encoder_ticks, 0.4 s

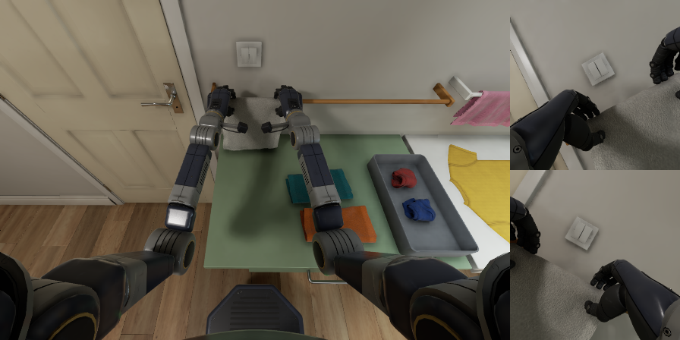R joints -9 33 0 66 1 -14 7, 736 -82 1075, 71 21 -67, 69 0 73, 31, tips 15 24 124, 21 70 125, 4 70 124, -13 73 121, -27 72 109. L joints -8 33 -2 65 1 -14 9, 736 83 1074, 71 -21 -67, -69 0 -73, 31, tips 14 -25 125, 21 -70 126, 4 -73 126, -12 -73 121, -27 -72 109. Torso joints 709. Base. Head 0 55. Camera 102 0 1559, 57 0 -82, 0 -100 0
1940,2420,2053,2797,2063,1886,2123,31,15,24,124,21,70,125,4,70,124,-13,73,121,-27,72,109,1959,2420,2025,2793,2061,1893,2146,31,14,-25,125,21,-70,126,4,-73,126,-12,-73,121,-27,-72,109,709,0,0,2048,2048,2674

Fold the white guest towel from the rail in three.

1943,2421,2050,2783,2068,1884,2122,31,15,24,124,21,69,125,4,68,125,-12,70,122,-27,73,109,1958,2425,2026,2810,2059,1866,2147,32,15,-25,125,21,-70,126,5,-71,125,-12,-70,121,-27,-73,109,708,0,0,2048,2048,2674
